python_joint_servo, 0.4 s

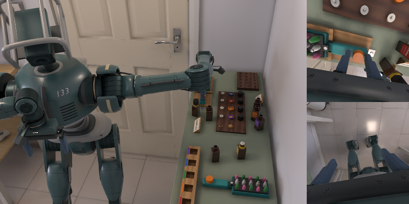R joints 107 12 -78 113 -68 97 -76, 288 20 242, 0 0 -100, 0 -100 0, 110. L joints 137 81 60 90 83 74 87, -217 601 51, 0 0 -100, 98 -21 0, 36. Torso joints 374. Base. Camera 976 415 952, -79 -4 -61, 1 100 -7
right.servo_j([1.875, 0.204, -1.362, 1.966, -1.189, 1.695, -1.324])
right.gripper.move(0.110)
left.servo_j([2.390, 1.407, 1.045, 1.568, 1.447, 1.288, 1.510])
left.gripper.move(0.036)
torso.move(0.374)
base.move(0.000, 0.000, 0.000)

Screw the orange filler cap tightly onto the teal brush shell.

left.servo_j([2.390, 1.408, 1.044, 1.566, 1.446, 1.289, 1.496])
left.gripper.move(0.020)
